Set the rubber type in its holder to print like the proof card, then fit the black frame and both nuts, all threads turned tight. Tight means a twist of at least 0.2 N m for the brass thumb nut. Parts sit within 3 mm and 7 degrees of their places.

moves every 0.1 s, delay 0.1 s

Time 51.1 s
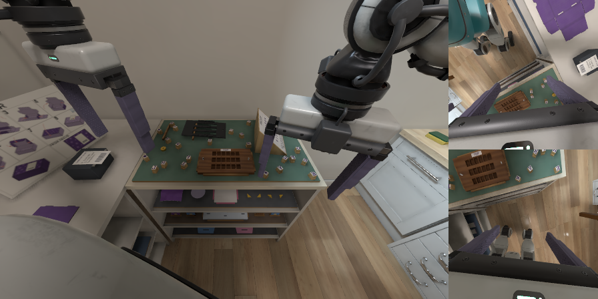C543 R538568295500600500593500462128e602512258 L447552312500600500407500538128e383496274 E522543

hold
B501500504
B503500514
B506500528
R499500501 B509500541
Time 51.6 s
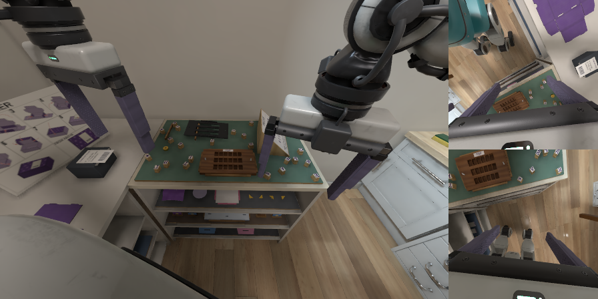C543 R538568295500600500593500462128e603512256 L447552312500600500407500538128e383497275 E522543

L499500500 B512501552
B513501561
B515501568
R499500500 L499500500 B516501572
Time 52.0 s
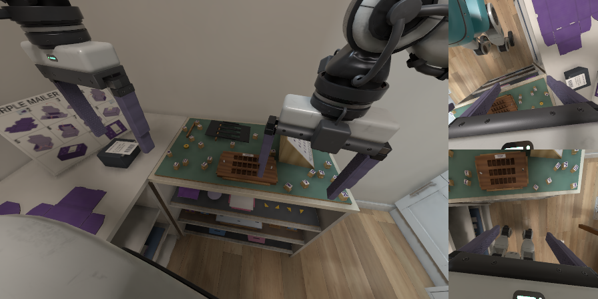C543 R538568295500600500593500462128e603512254 L447552312500600500407500538128e384497276 E522543

B516501573
B515501571
B514501567
L500500499 B513501560
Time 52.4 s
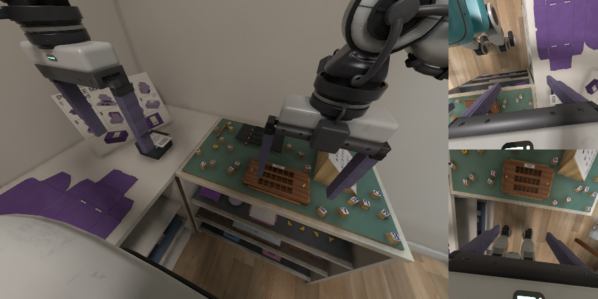C543 R538568295500600500593500462128e603512254 L447552312500600500407500538128e384497276 E522543

B511500550
B508500539
R501500499 L501500500 B506500526
B503500513
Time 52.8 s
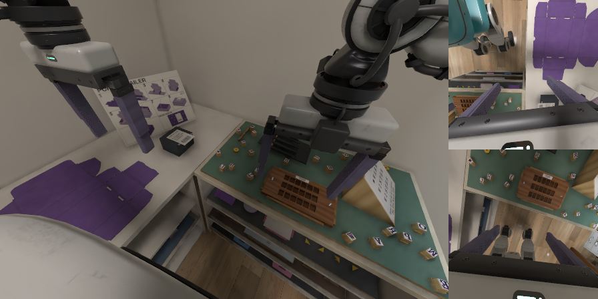C543 R538568295500600500593500462128e602512256 L447552312500600500407500538128e383497275 E522543

R501500500 B506500498
L501499500 B518500484
B535499472
R503502503 B547499463
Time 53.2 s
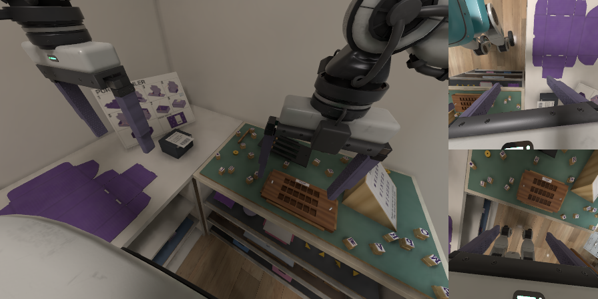C542 R538567295500600500593500462128e602513258 L447552312500600500408500538128e382497272 E522543

L502502503 B553498459
L501500500 B551498460
B544499466
B530499476
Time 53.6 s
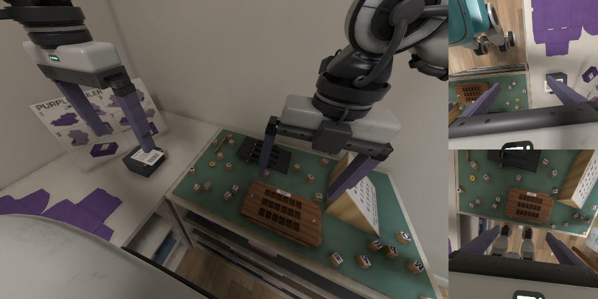C543 R538568295500600500593500462128e601512256 L447552312500600500407500538128e381496270 E522543

B514500489
R498498498 L498499497
hold
hold
